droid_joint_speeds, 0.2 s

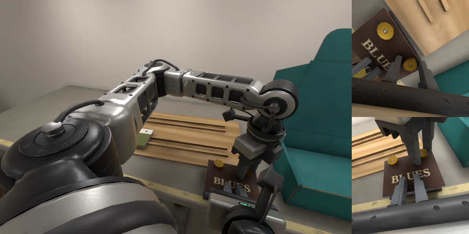R joints 81 -4 -103 125 -160 87 -86, 303 159 57, 63 53 -56, 64 -77 -1, 16. L joints 88 50 -85 119 -90 93 154, 379 175 57, 1 0 -100, 100 -9 1, 36. Torso joints 338. Base. Head 57 34. Camera 88 74 390, 45 69 -56, 84 -55 0

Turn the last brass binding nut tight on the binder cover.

[0.00, 0.00, 0.00, 0.00, 0.00, 0.00, 0.00, 0.86, -0.01, -0.01, 0.01, 0.00, -0.01, 0.01, 0.33, 0.81, 0.001, 0.000, 0.000, 0.00, 0.00, 0.00]
